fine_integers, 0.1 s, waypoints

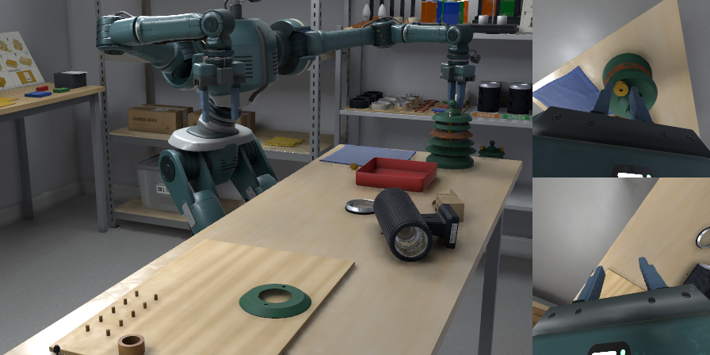R 442 -418 1004, 0 0 -100, 32 95 0, 60. L 514 468 933, 1 -1 -100, 94 -34 1, 30. Base. Camera 1707 -1483 1311, -70 67 -27, 69 72 -1
44232,-41786,100432,5033,30974,6,6043,51393,46760,93308,25630,18040,17,2984,0,0,0

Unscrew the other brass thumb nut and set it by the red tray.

44330,-41750,100523,5032,30971,4,6043,51392,46764,93115,30407,7739,97,2984,-25,49,-4
